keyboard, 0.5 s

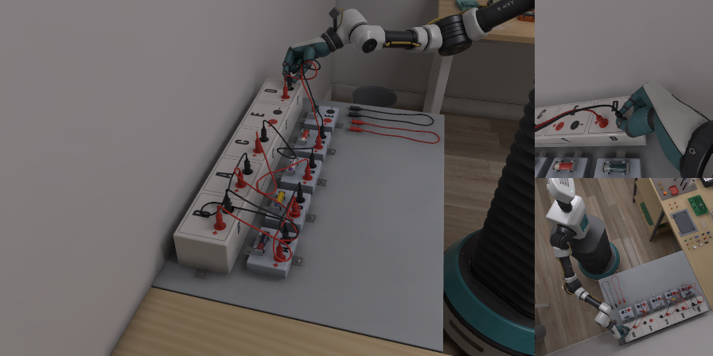R 55 641 1241, -39 64 -66, -86 0 51, 1, tips 15 36 124, 16 58 125, 7 45 63, -10 43 56, -22 42 51. Base. Camera 1576, -1 63 78, 100 2 0

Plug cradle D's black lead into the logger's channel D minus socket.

> a2 f5 w3 k1 q20 x1 thumb 1 9 -3 index 2 -9 -4 middle 1 1 -1
